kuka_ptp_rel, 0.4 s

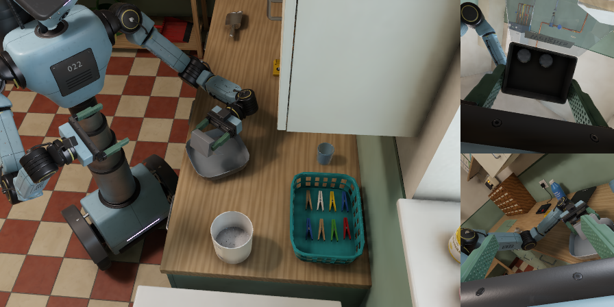R joints 43 15 -11 107 -77 81 -10, 422 -43 347, -7 100 -7, 91 3 -40, 110. L joints 22 30 -4 83 -64 82 105, 480 207 143, 15 -99 -3, 99 15 0, 79. Torso joints 307. Camera 1263 -272 1207, -50 37 -78, 63 77 -4

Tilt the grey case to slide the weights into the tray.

L: PTP_REL {A1 -0.61, A2 -1.54, A3 1.09, A4 -1.76, A5 2.58, A6 0.58, A7 -2.28}
L: GRIP(76.6)
